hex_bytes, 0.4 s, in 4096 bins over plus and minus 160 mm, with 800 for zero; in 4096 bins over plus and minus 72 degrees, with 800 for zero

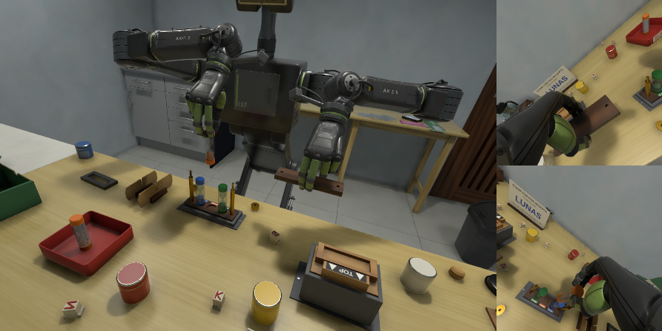R -78 214 562, 0 100 0, -38 0 -92, 17, tips 15 30 124, 23 59 126, 6 64 125, -10 43 56, -22 42 51. L 162 289 480, 0 100 1, 43 -1 90, 38, tips 16 -19 124, 23 -72 126, 6 -72 125, -10 -43 56, -22 -42 51. Base. Camera 466, 3 48 88, 100 -7 0

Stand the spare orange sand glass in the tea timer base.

83C84281B8087F9800FB18008008008008008008008008008008008008008008007C57C68277F8808800C24800800800800800800800800800800800800800800800813811802
